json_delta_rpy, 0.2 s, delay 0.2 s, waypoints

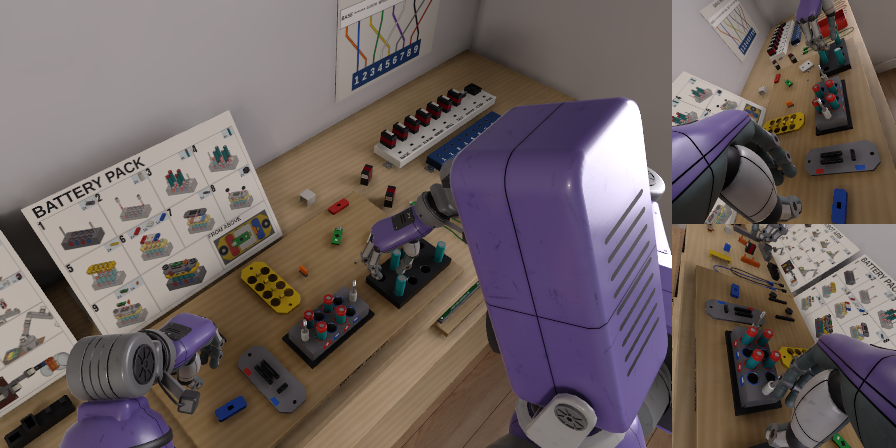R 442 -162 137, 0 0 -100, 63 77 0, 25, tips 15 27 124, 23 68 126, 6 67 125, -10 40 66. L 486 207 184, 0 0 -100, -46 89 0, 19, tips 15 -30 124, 24 -63 125, 6 -64 125, -10 -40 66. Base. Camera 108 333 889, 47 -49 -73, -70 -71 3

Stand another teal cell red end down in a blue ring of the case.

{"right": {"position": {"x": -6.9, "y": -35.4, "z": -4.0}, "rotation": {"roll": 0.0, "pitch": 0.0, "yaw": -2.0}, "grip": 0.27, "thumb": {"thumb_x": 0.1, "thumb_y": -0.1, "thumb_z": 0.0}, "index": {"index_x": 0.0, "index_y": 0.1, "index_z": 0.0}, "middle": {"middle_x": 0.0, "middle_y": 0.1, "middle_z": 0.0}, "ring": {"ring_x": 0.0, "ring_y": 0.0, "ring_z": 0.1}}, "left": {"position": {"x": -0.5, "y": -0.4, "z": -0.6}, "rotation": {"roll": 0.4, "pitch": 0.0, "yaw": 0.3}, "thumb": {"thumb_x": -0.8, "thumb_y": 0.8, "thumb_z": 0.0}, "index": {"index_x": 0.0, "index_y": 0.2, "index_z": 0.0}, "ring": {"ring_x": 0.0, "ring_y": -0.1, "ring_z": -1.0}}, "base": {"forward": -0.7, "left": -0.3, "turn_left": 0.0}}
